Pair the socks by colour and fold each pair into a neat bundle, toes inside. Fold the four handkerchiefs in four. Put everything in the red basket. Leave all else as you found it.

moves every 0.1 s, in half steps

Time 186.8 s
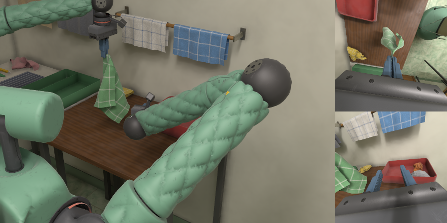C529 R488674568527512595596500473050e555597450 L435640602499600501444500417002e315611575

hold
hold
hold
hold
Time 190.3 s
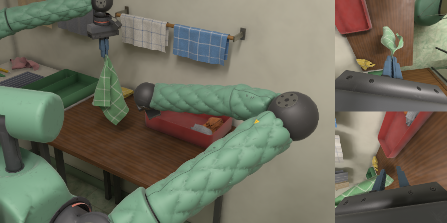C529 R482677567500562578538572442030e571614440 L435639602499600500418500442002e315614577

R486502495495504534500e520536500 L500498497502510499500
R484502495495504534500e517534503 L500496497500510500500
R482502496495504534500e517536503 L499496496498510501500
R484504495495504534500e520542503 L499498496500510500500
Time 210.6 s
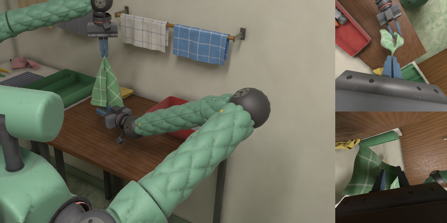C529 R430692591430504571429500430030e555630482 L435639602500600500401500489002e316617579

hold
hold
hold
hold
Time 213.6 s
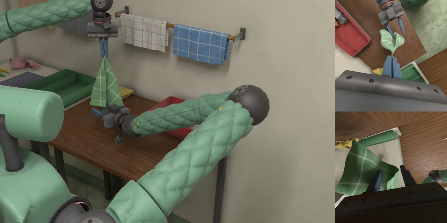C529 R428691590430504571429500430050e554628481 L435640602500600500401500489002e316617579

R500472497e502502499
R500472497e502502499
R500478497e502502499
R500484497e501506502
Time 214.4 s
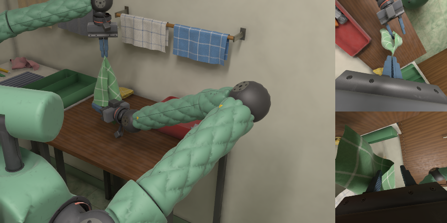C529 R428685590430504571429500430050e554624480 L435639602500600500401500489002e316617579

R498496497
hold
hold
hold
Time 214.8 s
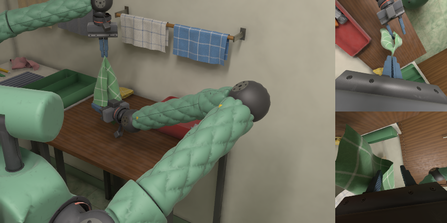C529 R428685590430504571429500430050e553624480 L435639602500600500401500489002e316617579

hold
hold
hold
hold
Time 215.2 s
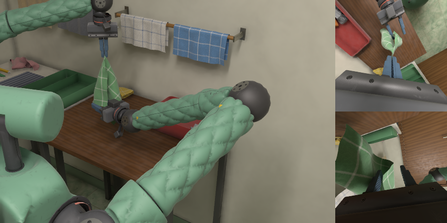C529 R428685590430504571429500430050e554624480 L435639602500600500401500489002e316617579

hold
hold
hold
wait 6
R500496497500500500493
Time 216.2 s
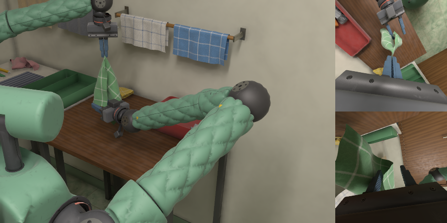C529 R428685590430504571429500430050e553624480 L435639602500600500401500489002e316617579

hold
hold
R499496496501500502493
hold
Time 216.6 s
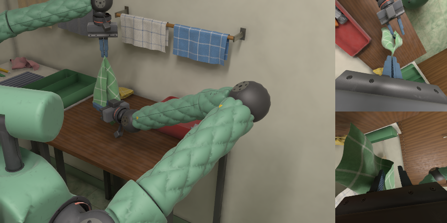C529 R428685590430503571429500430037e554624480 L435639602500600500401500489002e316617579

R500498497500500500493
hold
R500496497500500500493
hold
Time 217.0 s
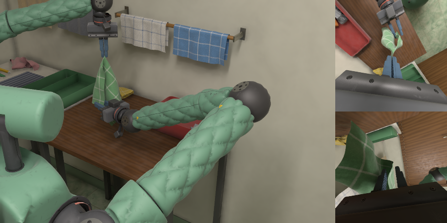C529 R428685590430504571429500430023e554624480 L435639602500600500401500489002e316617579

R499496496500500500493
hold
R500498497500500500493
hold
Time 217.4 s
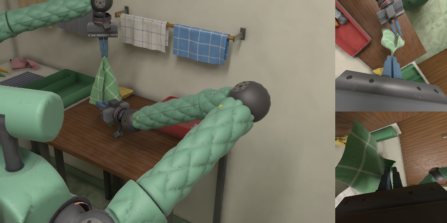C529 R428685590430504571429500430009e554624480 L435639602500600500401500489002e316617579

R500496497500500500497
hold
R499496496500500500497
hold
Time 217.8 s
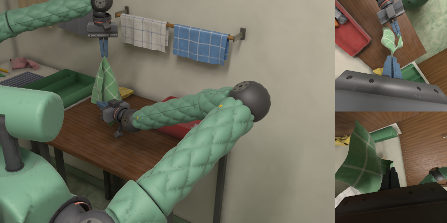C529 R428685590430504571429500430002e554624480 L435639602500600500401500489002e316617579

hold
R500496497501500502504
hold
hold
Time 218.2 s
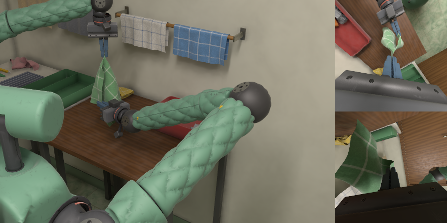C529 R428685590430503571429499430002e554625480 L435639602500600500401500489002e316617579

hold
hold
hold
hold
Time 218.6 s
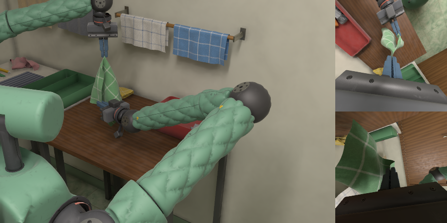C529 R428685590430503571429499430002e554625480 L435639602500600500401500489002e316617579

hold
hold
hold
R506494491495498494500 L496500495500496500500
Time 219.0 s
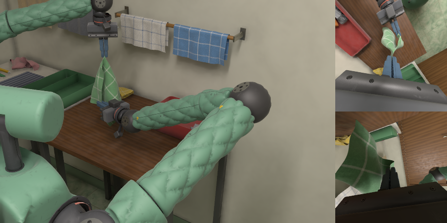C529 R428685590430504571429499430002e554625480 L435640602500600500401500488002e316617579

R513490483492498489500 L491504491500492500500
R521484475485496483500e501454467 L485508489500488500500
R526484471480496480500e501450460 L482510486500484500500
R529480469478496474500 L481512487500480500500
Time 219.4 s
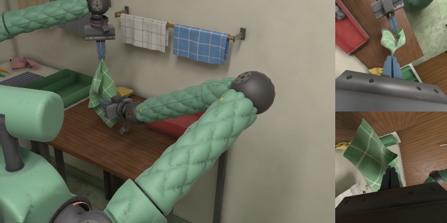C529 R433682585430520568431500428002e553614472 L432642601500600500402500479002e312618578

R528482467477496475500 L482512488500480500500
R528482467477496475500 L482514488500482500500
R528484470477494475500 L483514487500482500500
R526482471478494476500 L483514487500482500500
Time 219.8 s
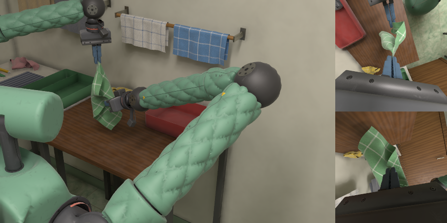C529 R439679579433543560433501426002e553603462 L428645599500600500406500466002e308621577

R526482471478496476500 L482514486500480500500
R523482471478496476500 L482514486500480500500e488506497
R521482470478494474500 L482514486500480500500
R520484473478494474500 L482514486500482500500
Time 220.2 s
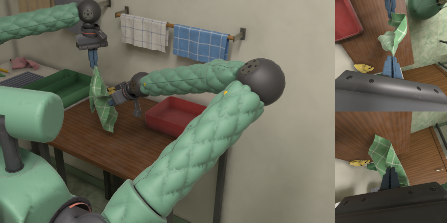C529 R444676574441563550436501423002e553599456 L424649596500600500412500453002e304622576

R520484476478496476500 L485516486500482500500
R518482477480496475500 L485516486500482500500
R520482476480496472500 L485514486500482500500
R518482474480496472500 L484514485500482500500
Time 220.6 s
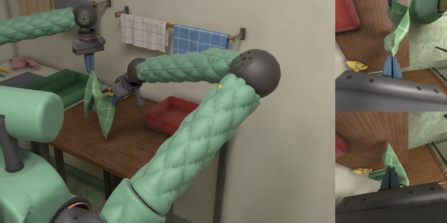C529 R447674569453580538438501421002e549592453 L421653594500600500419500442002e300624575

R518482474480496472500 L485514483501482502500
R518480477480496472500 L487516485500482500500e490506497
R518482477481496474500 L487516485500482500500
R519480479481496474500 L485516486500480500500
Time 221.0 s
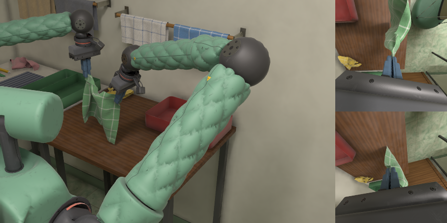C529 R451670566466590526440501420002e542585453 L418657592500600500426500433002e296626573

R516482478481496474500e454472518 L487516485500482500500
R515480479480496472500e449470522 L487518485500482500500
R515480479480496472500e449474525 L487518485500482500500
R513480481480496472500e449478525 L487518485500482500500
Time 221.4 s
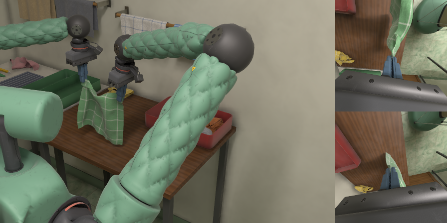C529 R454666561486598511443501418002e532578454 L415661589500600500437500422002e293628572

R513482481481496474500e450480526 L488516484500482500500
R511484485485496479500e456486524 L491512487500486500500
R508486487488496484500e468490523 L493508487500490500500
R504492492494498492500e482500520 L497504492500494500500
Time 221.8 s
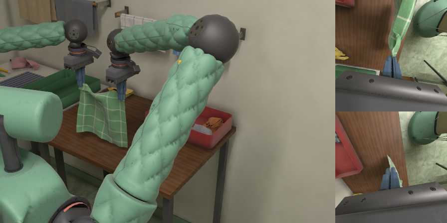C529 R456664559500600500445500416002e523573456 L413664587500600500444500417002e290629572

hold
hold
hold
hold
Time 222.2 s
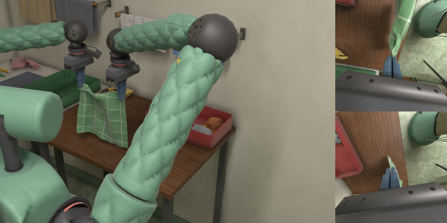C529 R456664559500600500445500416002e523573456 L413665587500600500445500417002e290629572

hold
hold
L500496497
hold
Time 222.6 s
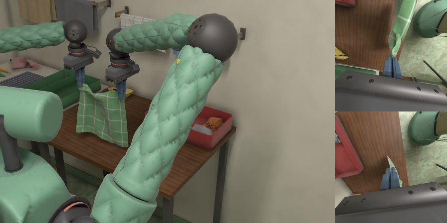C529 R456664559500600500445500416002e523573456 L413665587500600500445500417002e290629571

hold
hold
hold
hold
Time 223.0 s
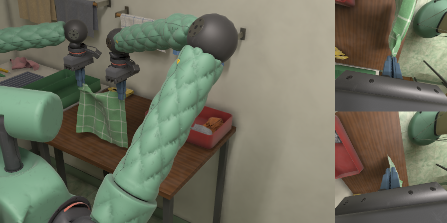C529 R456664559500600500445500416002e523573456 L413665587500600500445500417002e290629571

hold
hold
R494498482 L490498483
R486498463 L479498468
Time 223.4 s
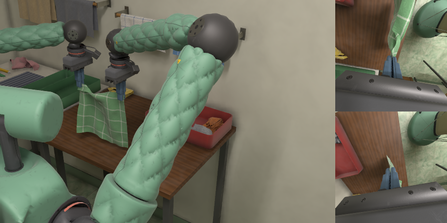C529 R455664557500600500445500416002e523572456 L412665585500600500445500417002e289630571

R476496443 L465500451
R471498432e495486479 L458500442e463520483
R470500431e494486477 L455506438e462522481
R470500435e494488482 L459508440e465524483
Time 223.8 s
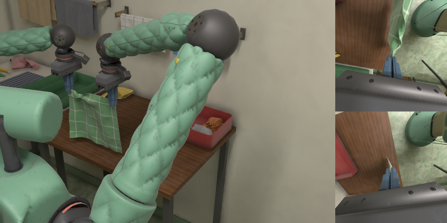C529 R449664544500600500445500416002e522569449 L403666574500600501445501417002e281634567

R474504440e496492488 L464512447e469526488
R474504447e494492492 L470514452
R473510453e490494497 L472520454
R472520454 L472528454
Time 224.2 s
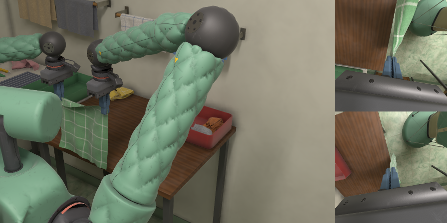C529 R444666534500600500445500416002e521566444 L396670565500600501445501417002e274639564

R474530457 L472536458
R477536462 L476544463
R484542472 L484548472
R492546481498500501500e491508529 L493550483498500501500
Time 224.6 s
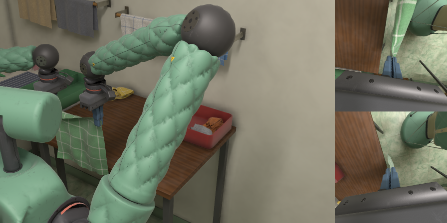C529 R439675527500600500445500416002e519565445 L392680558500600500445500417002e269646562

R498550494497500502500e495514538 L500554493497500502500
R502554499495500504500e502522548 L503556500495500504500
R505558504494500505500e507530554 L504560505494500505500
R507560507494500505500e508532556 L506558508494500505500
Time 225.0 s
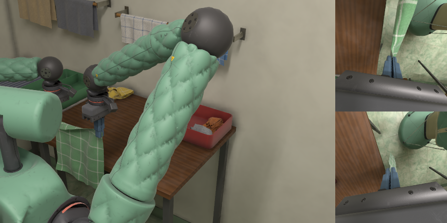C529 R440687528497600496445495417002e519568452 L392693559497600496445495417002e269650563

R510556510494500505500e510536555 L509554509495500504500
R511548512495500504500 L510544510495500504500
R512538513494500505500 L511534512494500505500
R513532518494500505500 L512528516492500506500e522492516
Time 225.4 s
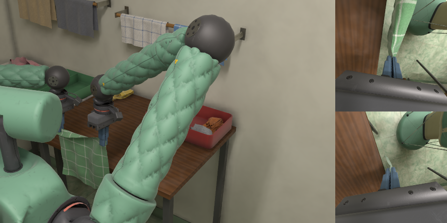C529 R442697531494599491445489417002e522574460 L394702562494599491445489417002e272651566

R518528524492500506500 L516522523494500505500
R520526528492500506500 L520520525494500505500
R523524532492500506500 L522520526494500505500
R526524536494500505500e519544540 L522518531492500506500
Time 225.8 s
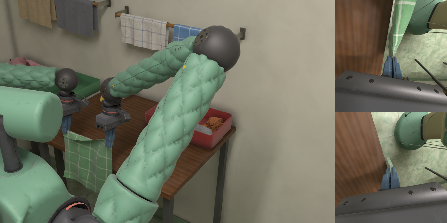C529 R446703538490598485446482418002e527583467 L399707568490599486445483418002e278649570

R528520539494500505500e518544539 L522514534492500506500
R528516539494500505500e518544539 L523512532494500505500
R528514539492500506500e520548538 L523510532494500505500
R527512537494500505500 L525508531494500505500
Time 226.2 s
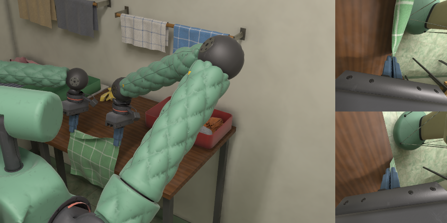C529 R452707547486597479447475419002e531590473 L403711575486597480446476419002e285646574

R527510537495500504500 L525506534494500505500
R527508537495500504500 L525502534e542486521
R527508537495500504500 L526504536497500502500
R527508537495500504500 L526502536497500502500
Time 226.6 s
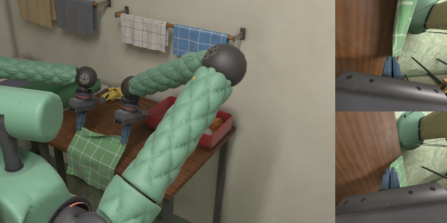C529 R457709555484596475447471420002e534597478 L409712583484596477447472420002e292644578

R528506539497500502500 L527502537495500504500
R528506539497500502500e501536532 L527500537495500504500
R526504540497500502500e499534533 L527502537
R525502538497500502500e501538532 L527500537497500502500
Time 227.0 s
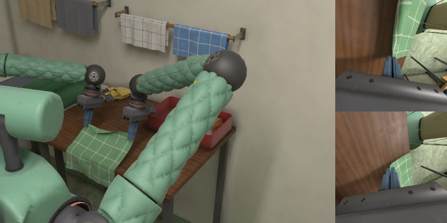C529 R462711563482595473448468421002e535603482 L413713590482595474447468421002e300643582

R527502537497500502500e501538532 L527500537
R527502537e498534528 L527500534498500501500
R527502537e497534530 L526498536
R526502536e496532528 L526500536
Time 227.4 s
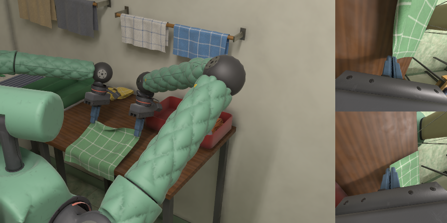C529 R469712572481594471448466422002e536608486 L420714600481594472448466422002e308641585

R526500536e496532528 L526500536
R525500534e494532529 L525500534
R520500528e493530527 L522498526
R514500519e493524525 L514498519
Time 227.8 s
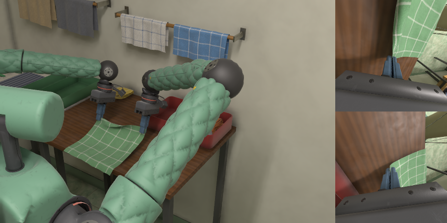C529 R473713579481594471448466422002e535611489 L424714607481594472448466422002e314641587

R507498510e494520519 L509496509
R503496500e496516515 L503496500
Re497516512
hold
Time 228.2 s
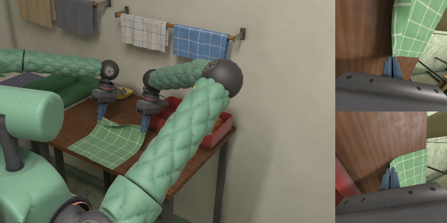C529 R474713580482594472448466421002e535612489 L425714607481594472448467422002e315641588

hold
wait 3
R505498504 L504496502
R510498510 L508496511
R514498519 L514498519e535498511
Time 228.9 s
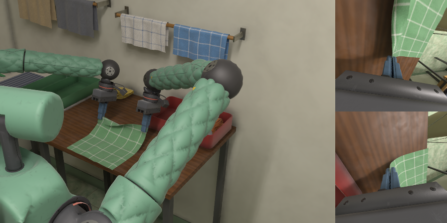C529 R475713581482594471448466421002e535613490 L426714609481594472448467422002e316641588

R518498524 L519498526
R520500528 L522498526
R520500525 L519498526501500502500
R515498521 L515498521
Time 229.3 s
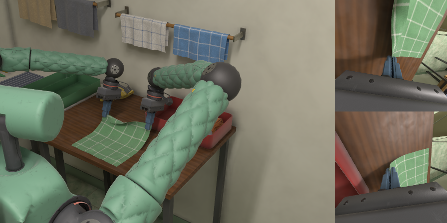C529 R479713587481594471448466422002e535616492 L429715615481594472448466422002e321640590

R511496515 L512496513
L506496505
R502498499
R500498497e492514516
